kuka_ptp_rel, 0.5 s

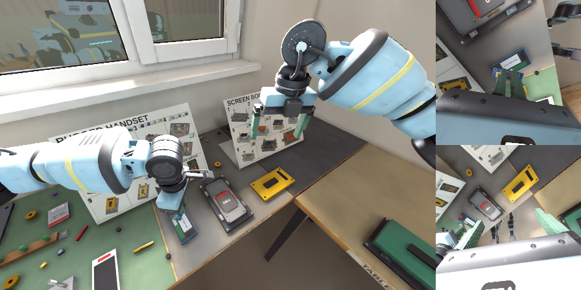R joints 118 33 -70 93 -87 111 -120, 520 -178 281, 0 0 -100, 0 -100 0, 110. L joints 111 30 -94 114 85 -86 -16, 420 92 97, -1 0 -100, -98 18 1, 11. Torso joints 420. Base. Head -3 41. Camera 191 -4 536, 75 -4 -66, -5 -100 0

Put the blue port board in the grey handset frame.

R: PTP_REL {A1 0.17, A2 -0.08, A3 0.06, A4 -0.04, A5 0.05, A6 0.11, A7 0.07}
L: PTP_REL {A1 0.30, A2 -22.88, A3 -0.48, A4 -18.29, A5 1.15, A6 0.34, A7 -34.02}
L: GRIP(0.4)
SET_torso({t1 -0.8})
